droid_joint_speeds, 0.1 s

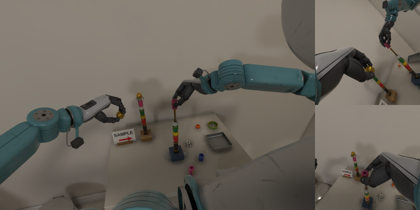R joints 89 14 -78 101 44 -62 107, 525 128 312, 0 68 -74, 100 0 0, 9, tips 15 30 124, 16 63 125, 7 44 63. L joints 137 96 -132 110 150 -31 -69, 486 338 313, 43 -44 -79, -56 56 -62, 18, tips 15 -30 124, 24 -62 125, 6 -63 125. Torso joints 279. Base. Camera 23 213 635, 84 -3 -55, -9 -99 -9

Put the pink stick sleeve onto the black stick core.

[-0.04, -0.01, -0.03, 0.10, -0.23, -0.09, 0.17, 1.00, 0.000, 0.000, 0.000, 0.000, 0.000, 0.000, 0.000, 0.000, 0.000, 0.00, 0.00, 0.00, 0.00, 0.00, 0.00, 0.00, 0.97, 0.000, 0.000, 0.000, 0.000, 0.000, 0.000, 0.000, 0.000, 0.000, 0.000, 0.000, 0.000, 0.00]
